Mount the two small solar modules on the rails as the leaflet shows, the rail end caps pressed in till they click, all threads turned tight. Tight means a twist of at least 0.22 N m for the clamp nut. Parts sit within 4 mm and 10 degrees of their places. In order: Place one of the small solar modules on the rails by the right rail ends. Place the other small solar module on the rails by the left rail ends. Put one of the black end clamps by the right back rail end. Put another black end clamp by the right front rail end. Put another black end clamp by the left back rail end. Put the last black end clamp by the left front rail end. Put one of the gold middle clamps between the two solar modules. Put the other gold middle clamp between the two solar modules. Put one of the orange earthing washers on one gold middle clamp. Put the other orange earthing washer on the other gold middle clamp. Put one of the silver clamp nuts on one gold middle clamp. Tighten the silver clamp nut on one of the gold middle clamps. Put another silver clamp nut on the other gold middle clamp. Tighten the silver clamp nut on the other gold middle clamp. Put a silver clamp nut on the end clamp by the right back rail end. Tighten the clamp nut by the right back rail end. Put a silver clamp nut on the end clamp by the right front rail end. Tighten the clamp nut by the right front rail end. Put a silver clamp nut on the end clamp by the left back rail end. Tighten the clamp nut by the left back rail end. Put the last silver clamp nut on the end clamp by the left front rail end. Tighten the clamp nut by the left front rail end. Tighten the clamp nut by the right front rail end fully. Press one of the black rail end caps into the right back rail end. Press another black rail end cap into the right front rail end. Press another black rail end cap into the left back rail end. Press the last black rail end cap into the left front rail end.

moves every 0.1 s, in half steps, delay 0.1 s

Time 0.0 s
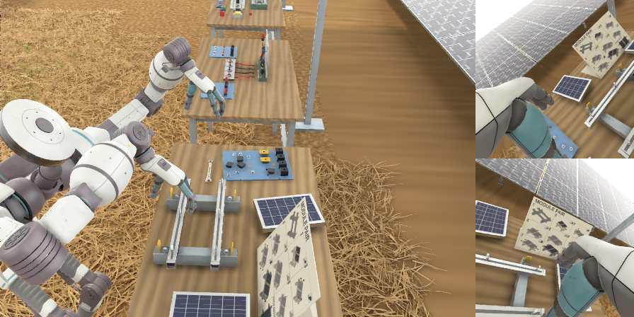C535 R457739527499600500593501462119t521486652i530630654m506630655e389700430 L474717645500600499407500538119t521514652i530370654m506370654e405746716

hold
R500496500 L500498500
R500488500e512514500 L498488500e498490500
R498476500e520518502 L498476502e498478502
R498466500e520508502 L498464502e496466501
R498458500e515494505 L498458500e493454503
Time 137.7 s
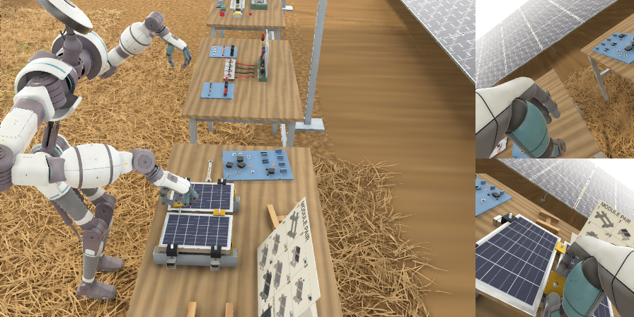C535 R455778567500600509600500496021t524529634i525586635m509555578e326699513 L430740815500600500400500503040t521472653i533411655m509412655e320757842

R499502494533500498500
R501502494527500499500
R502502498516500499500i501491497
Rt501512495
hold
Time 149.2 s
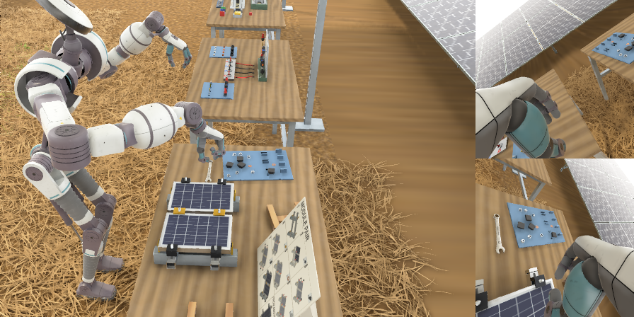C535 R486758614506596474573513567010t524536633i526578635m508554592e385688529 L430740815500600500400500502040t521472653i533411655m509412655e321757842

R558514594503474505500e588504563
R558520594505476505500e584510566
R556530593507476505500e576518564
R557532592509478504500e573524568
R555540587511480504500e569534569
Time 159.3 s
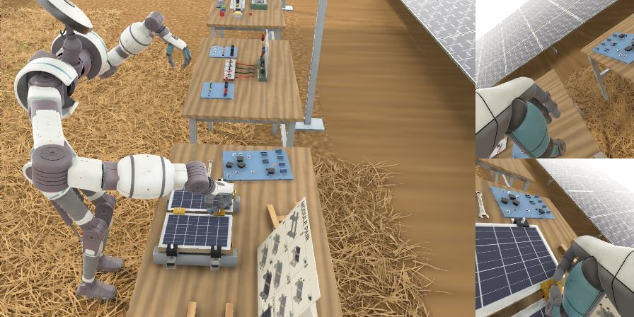C535 R493783566500600500578500563004t525540634i527574636m509556579e368704521 L429740815500600500400500503040t521472653i533411655m509412655e320757842

Rm500500508
Rm500500507
Ri500500499m500499506
hold
hold
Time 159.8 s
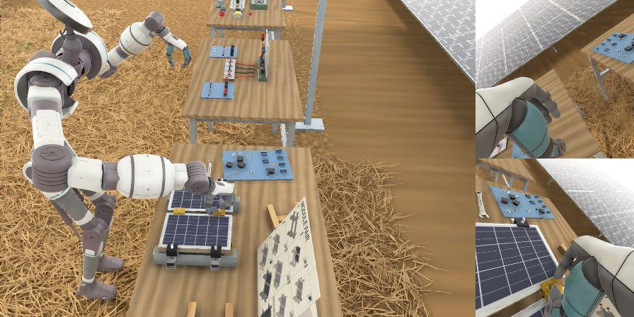C535 R493783566500600500578500563009t525537633i526579635m509554592e368704521 L429740815500600500400500503040t521472653i533411655m509412655e320757842

R500498500
R500494500
R502482502
R504470509i500501500
R514458525500502500500
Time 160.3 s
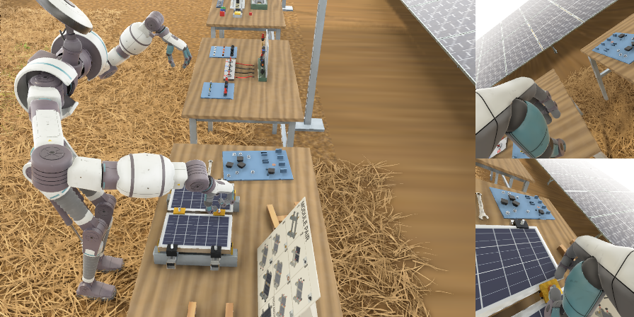C535 R494780567500600500578500563009t525537633i526579635m509554593e368703521 L429740815500600500400500503040t521472653i533411655m509412655e320757842

R524454547500504500500e525482509
R536464572500506500500
R547478588500506500500
R553490599500506500500
R553498601500506500500e572494537
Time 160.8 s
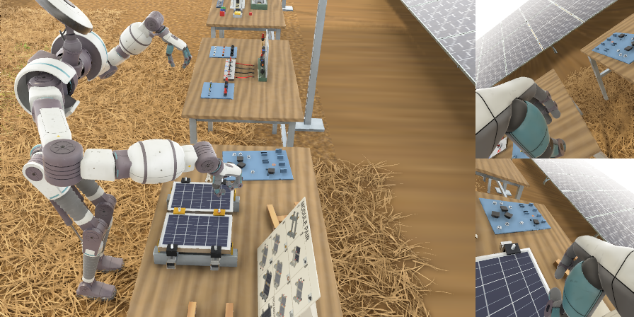C535 R504772585500600500581500559009t525537633i526579635m509554593e380701526 L429740815500600500400500503040t521472653i533411655m509412655e321757842

R553502603500506500500e574492542
R553502601500506498500e575494546
R553508601500506498500
R551518601498506498500
R551528599498506500500
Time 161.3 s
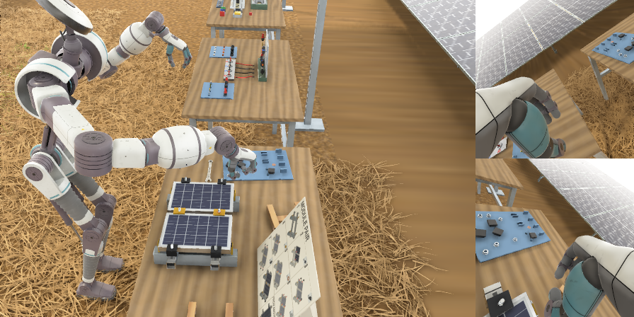C535 R517774612500600500584500554009t525537633i526579635m509554593e400700539 L429740815500600500400500503040t521472653i533411655m509412655e321757842

R552532597500506500500e572508564
R550534596500508498500e569508567
R549532598e566512571
R549534598500506498500e565516577
R552536597500506498500e563518580
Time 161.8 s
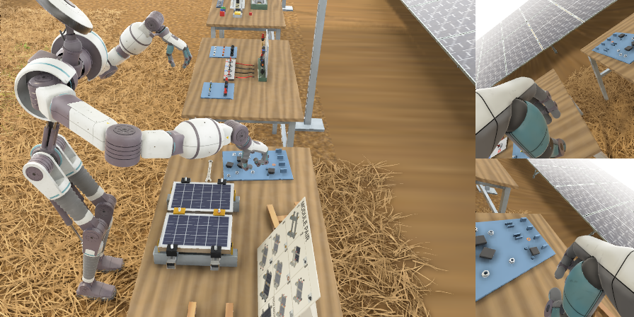C535 R531783637499600500587501550009t525537633i526579635m509554593e419704557 L429740815500600500400500502040t521472653i533411655m509412655e321757842

R552536597500508498500e560520584
R552536597500508498500e557522590
R552534597500506498500e554522595
R552532597498506498500e549522600
R550538596498506498500e546526606
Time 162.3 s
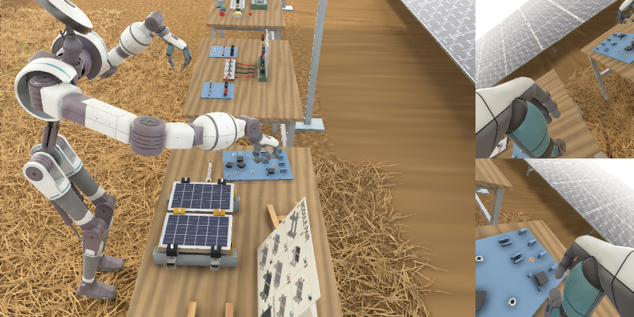C535 R543790660499600501589500545009t525537633i526579635m509554593e431708576 L430740815500600500400500503040t521472653i533411655m509412655e321757842

R550536594500506498500e540528607
R544534583500506498500e531526599
R535536567
R521530540498504498500
R511520516
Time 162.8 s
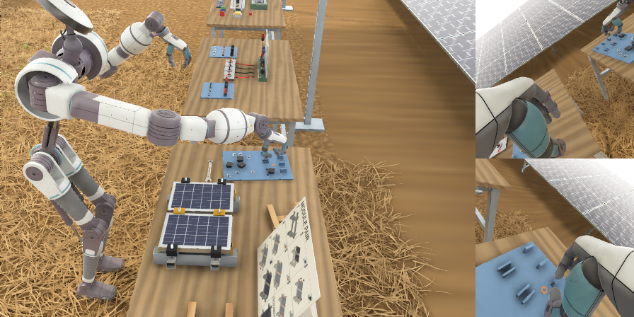C535 R554800683499600500591501541009t525537633i526579635m509554593e441716606 L430740815500600500400500503040t521472653i533411655m509412655e321757842

R504512501
hold
hold
hold
R500510500
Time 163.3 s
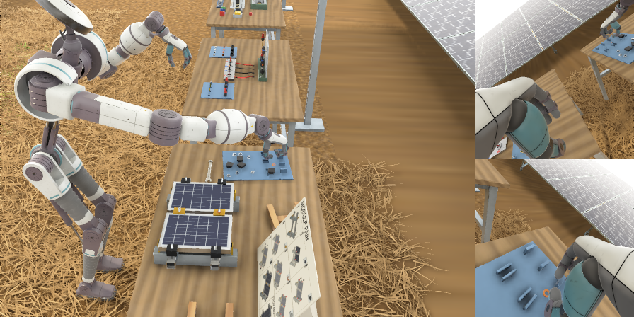C535 R555802683500600500592500540009t525537633i526579635m509554593e441717607 L429740815500600500400500503040t521472653i533411655m509412655e321757842

R500520500
R500532500
R502534498
R500534498
R500530500
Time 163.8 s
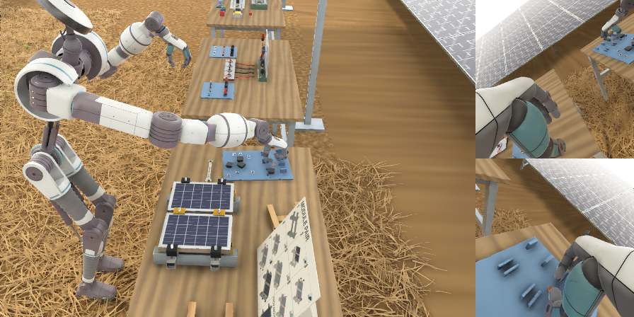C535 R555808683500600500592500540009t525537633i526579635m509554593e441720608 L429740815500600500400500503040t521472653i533411655m509412655e320757842

R500520502
R500514500
hold
hold
hold
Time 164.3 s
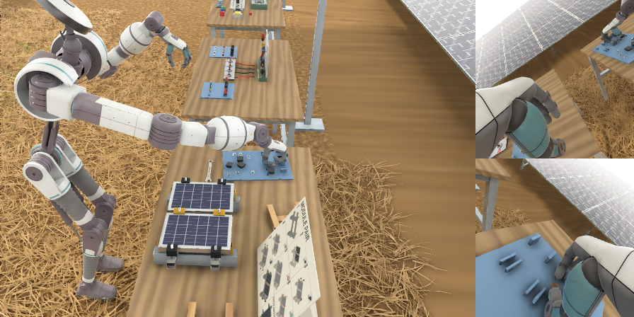C535 R555811683501600500592499540009t525537633i526579635m509554593e441723610 L429740815500600500400500503040t521472653i533411655m509412655e320757842

Rt499503500i500497500
Rt499505500i500495500
hold
Ri500495500
Rt500502500i500495500
Rt500502500i500495500
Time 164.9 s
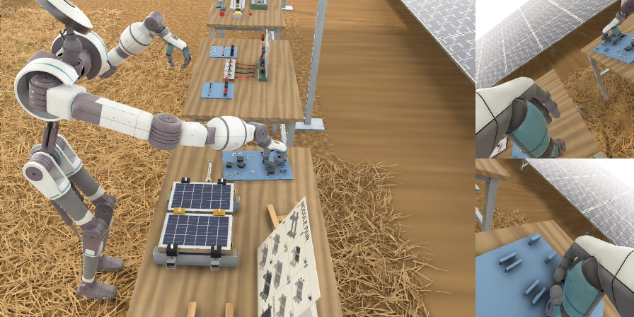C535 R555812683501600500592499540000t524542633i527572635m509554593e441723610 L429740815500600500400500503040t521472653i533411655m509412655e320757842

Rt500503500i500495500
Rt500504500i500495500
Rt500504500i500495500
Rt500504500
Rt500504500
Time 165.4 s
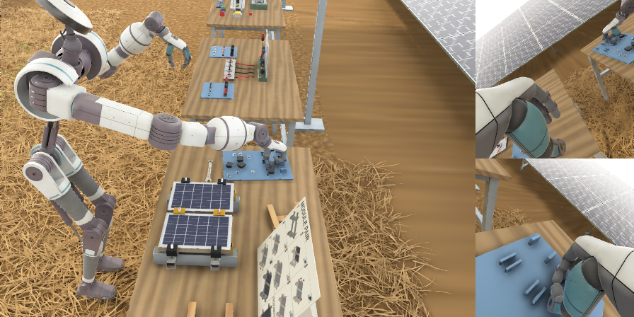C535 R555811683501600500592499540000t524547633i528566636m509554593e441723610 L429740815500600500400500503040t521472653i533411655m509412655e320757842

Rt500504500
Rt500500499i500498499
Rt501502498i501496498m500500497
Rm500499496
Rt501503499m500499496
Rm500500496
Rm500500496
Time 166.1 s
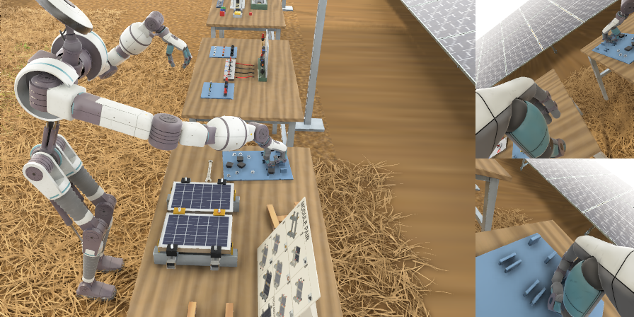C535 R555811683501600500592499540000t524548633i528564635m509554589e441723610 L429740815500600500400500503040t521472653i533411655m509412655e321757842

Rm500500496
Rt500501499i500499499m500499498
Rt500496500i499505500m500500502
Rt500490500i498513500m500499504
Rt500489501i498514500m500499505
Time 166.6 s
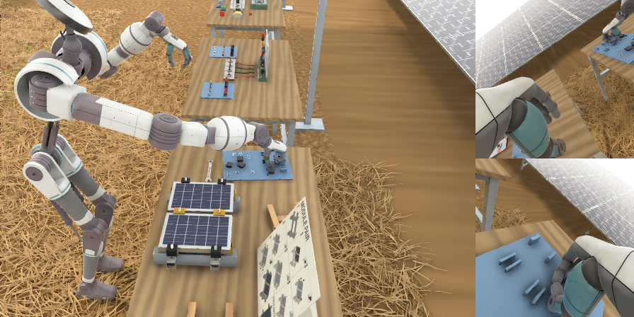C535 R555812683501600500592499540000t524544633i527570635m509553587e441723610 L429740815500600500400500503040t521472653i533411655m509412655e321757842

Rm500500505
Rm500501504
Rm500502504
Rm500502504
Rt501498500m500502503
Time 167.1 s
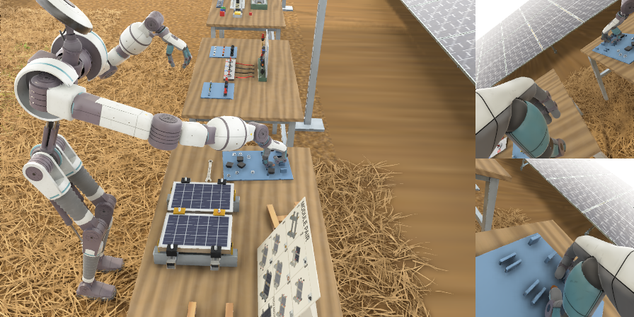C535 R555811683501600500592499540009t524537633i526580635m509554594e441723610 L429740815500600500400500503040t521472653i533411655m509412655e321757842

hold
hold
Rm499501501
Rt500501500m499501500
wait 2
Rt499500500
hold
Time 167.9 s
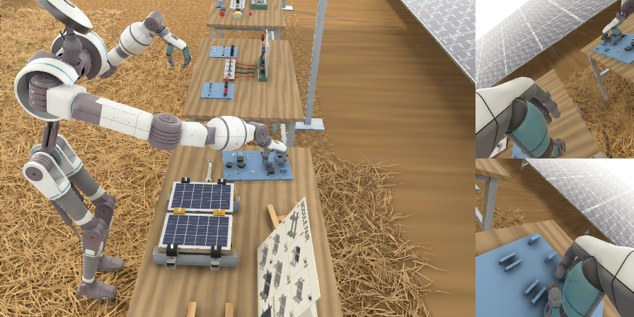C535 R555811683501600500592499540010t525537633i526580635m508555594e441723609 L429740815500600500400500503040t521472653i533411655m509412655e321757842

R500502500
R500492500m501500500e502488498
R500480500e503480494
R500466500m500499499
R498460500
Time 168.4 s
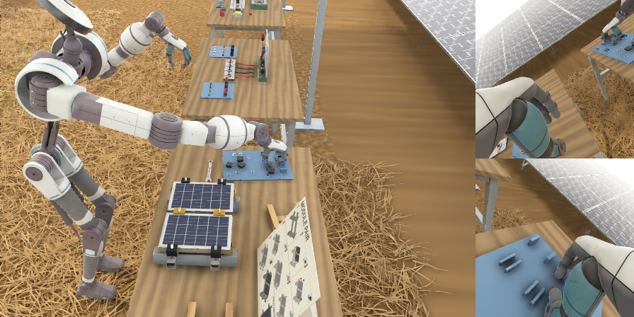C535 R555810683500600500592500540011t524537633i526580635m509555594e441721609 L430740815500600500400500503040t521472653i533411655m509412655e321757842

R498466502
R500476500
R500488500500498500500
R500496498
hold
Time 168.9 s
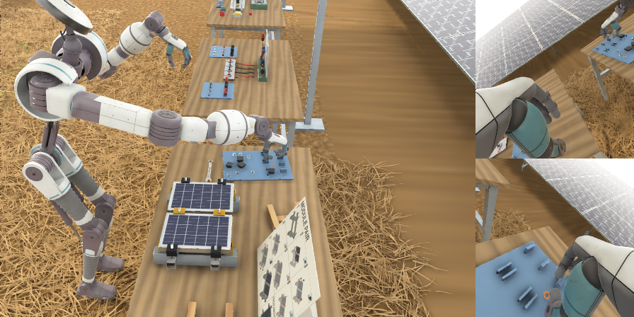C535 R555802683500600500591500541010t524537633i526580635m508554593e441717606 L429740815500600500400500503040t521472653i533411655m509412655e321757842

R500500500
hold
R500506500
R498514500
R496524497
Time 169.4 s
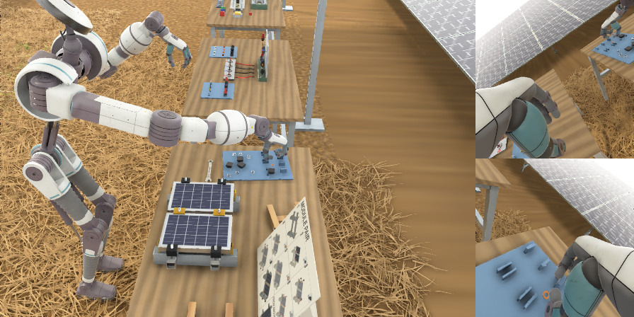C535 R555803683500600500591500541010t524537633i526580635m508554593e441717607 L429740815500600500400500503040t521472653i533411655m509412655e321757842

R494532497
R494536497
R496532499
R500522500e500506510
R502516500
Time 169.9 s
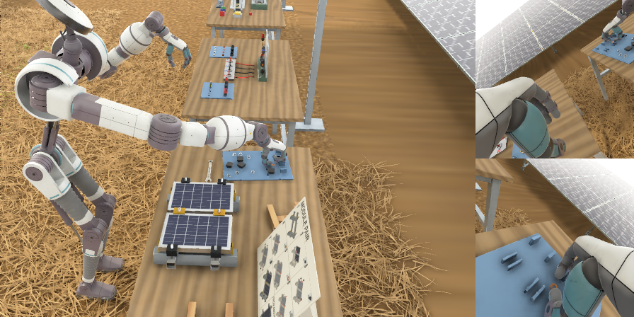C535 R553811682500600500591500541010t524537633i526580635m508554593e441722608 L429740815500600500400500503040t521472653i533411655m509412655e321757842

R502510500
R498508500
hold
hold
Rt500503500i500497500
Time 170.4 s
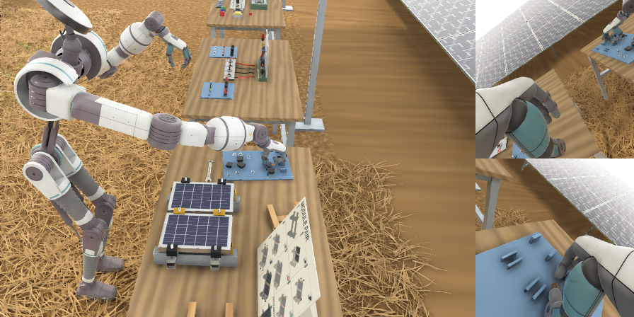C535 R554812682501600500591499541010t524537633i526580635m508554593e440722608 L429740815500600500400500503040t521472653i533411655m509412655e320757842

Rt500504500i500495500
Rt500504500
Rt500503500i500495500
Rt500502500i500495500
Rt500503500i500495500
Rt500503500i500495500
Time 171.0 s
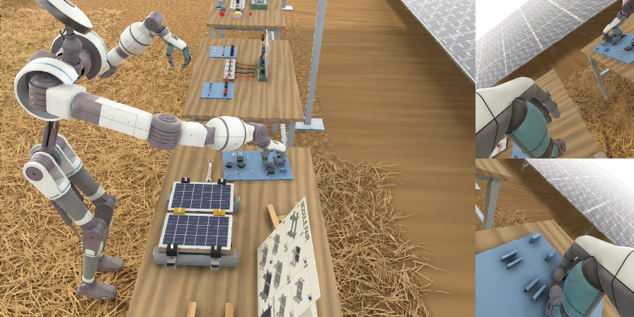C535 R554812682501600500591499541001t524542633i527572635m508554593e440722608 L429740815500600500400500503040t521472653i533411655m509412655e320757842

Rt500499500i500499500
Rt501501499i501498499m500500499
Rt501502499i501497498m500499496
hold
Rt500504498i500496498m500500496
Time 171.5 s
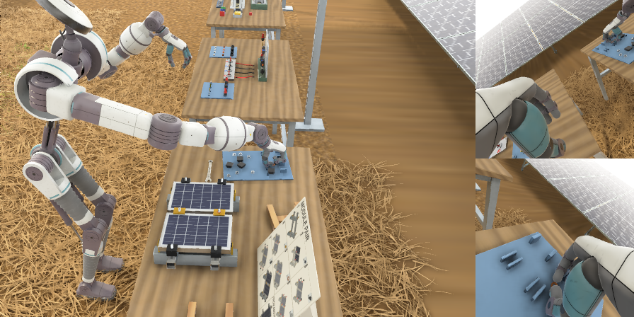C535 R554812682501600500591499541001t524542633i527571636m508554592e441722608 L429740815500600500400500503040t521472653i533411655m509412655e320757842

Rm500500496
Rm500500496
Rm500500496
R498502500t500507497i501493497m500500496
R498496500t501511495i502490495m500500496
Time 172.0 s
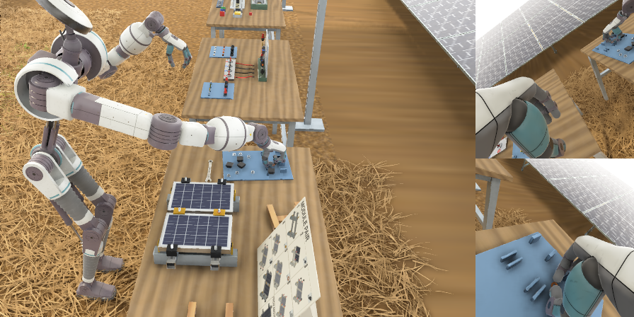C535 R554812682501600500591499541001t524542633i527571635m508555586e441722608 L429740815500600500400500503040t521472653i533411655m509412655e320757842

R498484500t501513494i502488493m500500496
R498466500t501512495i502489494m500500496
R492456490t501508497i502492496
R480452476t501506497i501494497m500501498
R461456456e485462424
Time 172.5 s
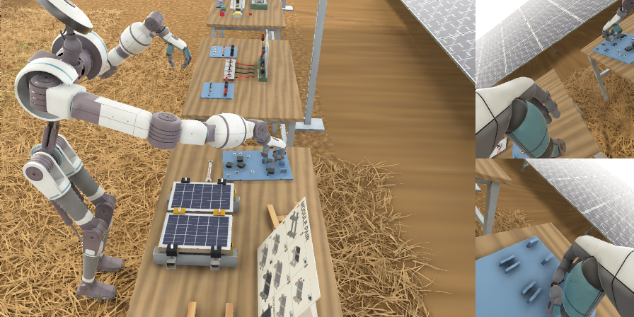C535 R553806681501600500591499541001t524542634i527571636m508555580e440719605 L430740815500600500400500503040t521472653i533411655m509412655e320757842

R447454435t501507497i501493497e475456400
R437454424t501509496i502492496e465458390
R431456419i502491495e455464388
R429454418t501511495i502490494e450466393
R429456418t501512494i502488493e445468399
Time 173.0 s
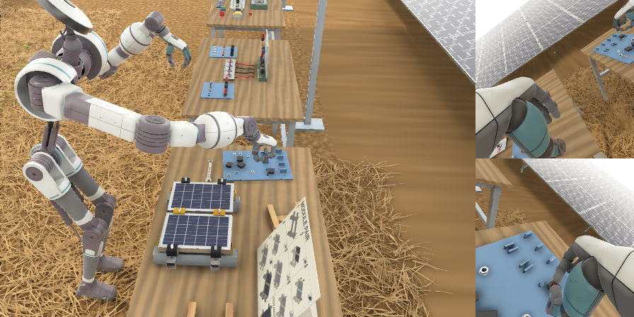C535 R539794666501600500591499541001t524542633i528571636m508556579e433709580 L429740815500600500400500503040t521472653i533411655m509412655e320757842

R431456419t501513494i502487493e442468404
R431454419t501508497i501493497e437470409
R429456418t500497503i499503504m500499514e432472413
R431454419t499500502i499501503e429472418
R429458418t500503502e425476421
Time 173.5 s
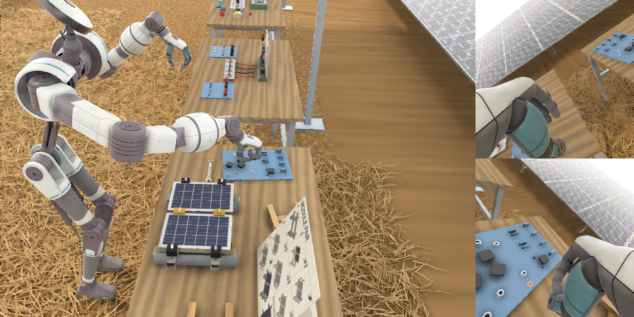C535 R521782645501600500591499541000t524548632i528564633m508555582e417701555 L430740815500600500400500503040t521472653i533411655m509412655e320757842

R445466435m500500503e440482440
Rt501502499i501498499m500500499
R493502495i501497499m500500496
R504500503
Rt500502499m500500496
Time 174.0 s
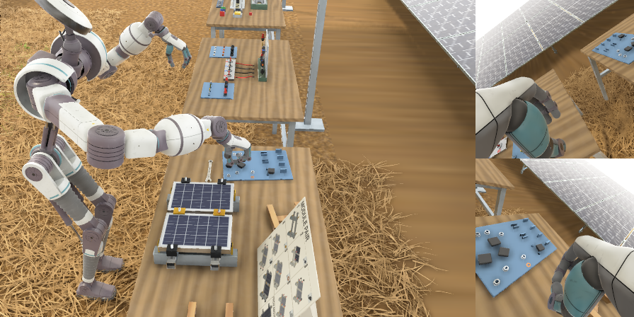C535 R510775632501600500591499541000t524549633i528565635m508554591e405697543 L429740815500600500400500503040t521472653i533411655m509412655e320757842

Ri500498499m500500497
hold
R498498500i500499499
R500494500t500497500i499504500m500500502
R504490503500502500500t500491501i498512500m500499504
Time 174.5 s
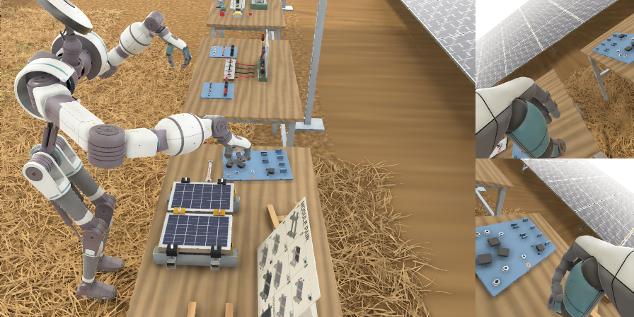C535 R510775632500600500591500541000t524548633i528565635m509555587e405697543 L429740815500600500400500503040t521472653i533411655m509412655e321757842

R506490509500506500500t500488502i498514500m500499505
R513500521500512500500t500492500m500500503
R524524535500520500500m500501503
R536548549500528500500
R545566557500534500500
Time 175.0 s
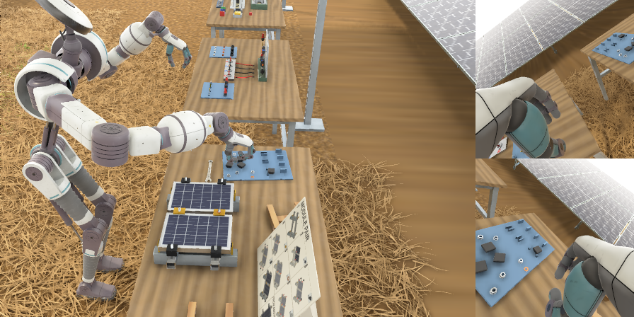C535 R513775636500600500594500533009t524537634i526579635m509554592e409698546 L429740815500600500400500503040t521472653i533411655m509412655e321757842

R546574561500538500500e564538575
R546576563498540498500e564540583
R542572558498536498500e558544584
R534568549498530498500e545544575
R526556535498524498500
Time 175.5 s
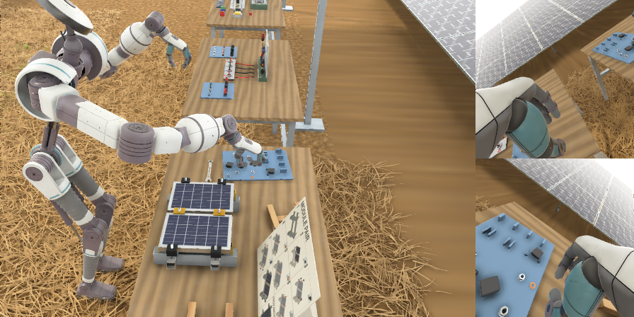C535 R524793651499600501600501501010t524537634i526580635m509555593e425708565 L430740815500600500400500503040t521472653i533411655m509412655e321757842

R515540521498514498500
R504524509
hold
R500502500
R500502500500500500500
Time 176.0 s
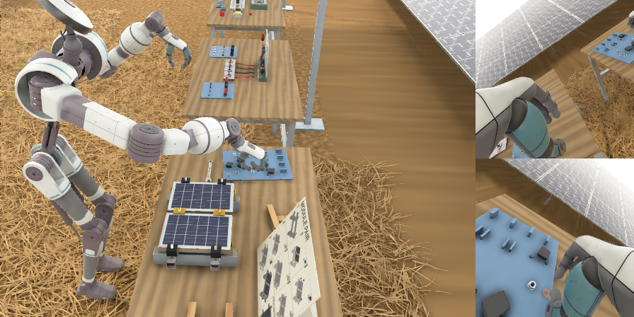C535 R528802656500600500599500490010t524537634i526580635m509555593e429714574 L429740815500600500400500503040t521472653i533411655m509412655e321757842

R500502500
R500504500
R500516500
R498530502
R498542502
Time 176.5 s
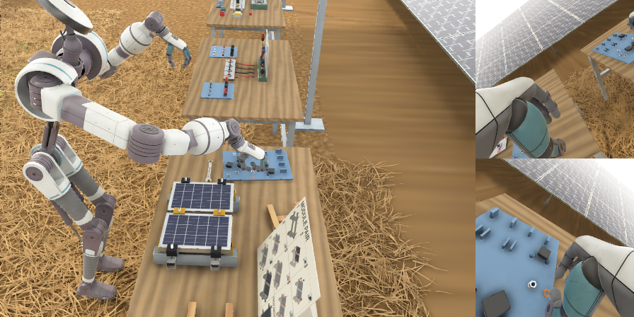C535 R528804656500600500599500490010t524537634i526580635m509555593e429715574 L429740815500600500400500503040t521472653i533411655m509412655e321757842

R500542502500502500500e502518511
R500534502e503512509
R500518502
R498508500
Rt500503500i500500501
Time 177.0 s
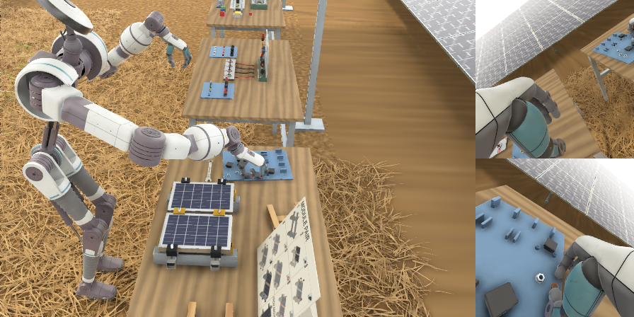C535 R528812657500600500599500489010t524537633i526580635m509555593e430719576 L429740815500600500400500503040t521472653i533411655m509412655e321757842

Rt500507500i500496501
hold
Rt500504500i500495501
Ri500495500
Rt500501500i501495500
